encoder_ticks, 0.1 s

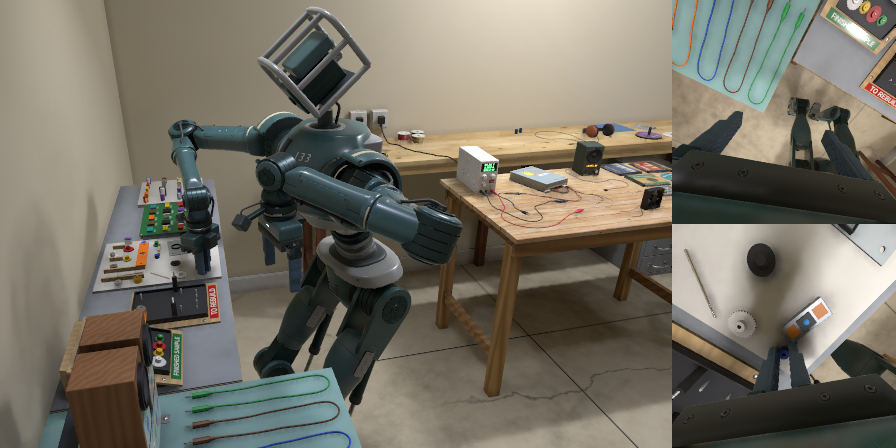R joints 90 50 -113 130 -106 72 -43, 321 -176 22, 0 0 -100, -82 -57 0, 13. L joints 124 79 -101 136 -68 101 -121, 283 289 232, 0 0 -100, 0 -100 0, 110. Torso joints 379. Base. Camera 647 1144 755, -45 -79 -41, -87 49 0
3071,2620,761,3527,847,2872,1564,13,3463,2948,904,3599,1271,3201,669,110,379,0,0,2048

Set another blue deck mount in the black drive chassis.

3078,2621,766,3530,857,2877,1561,10,3463,2948,904,3599,1271,3201,669,110,379,0,0,2048
